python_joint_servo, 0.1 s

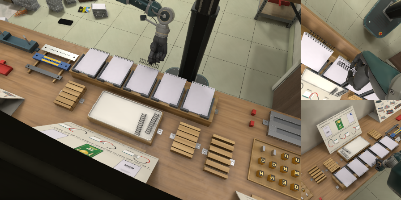R joints 43 57 -100 136 1 -79 -86, 371 -148 89, 94 0 -33, -33 -1 -94, 2, tips 17 34 106, 18 57 108, 7 43 69, -10 40 61, -21 40 56. Torso joints 786. Base. Camera 935 83 817, -46 -18 -87, -38 92 1
arm.servo_j([0.758, 0.989, -1.742, 2.372, 0.026, -1.378, -1.494])
arm.gripper.move(0.002)
arm.move_thumb(0.017, 0.034, 0.106)
arm.move_index(0.018, 0.057, 0.108)
arm.move_middle(0.007, 0.043, 0.069)
arm.move_ring(-0.010, 0.040, 0.061)
arm.move_little(-0.021, 0.040, 0.056)
torso.move(0.786)
base.move(0.000, 0.000, 0.000)

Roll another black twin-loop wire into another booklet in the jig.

arm.servo_j([0.762, 0.989, -1.740, 2.371, 0.044, -1.379, -1.499])
arm.gripper.move(0.000)
arm.move_thumb(0.018, 0.036, 0.105)
arm.move_index(0.019, 0.055, 0.107)
arm.move_middle(0.007, 0.043, 0.070)
arm.move_ring(-0.010, 0.040, 0.062)
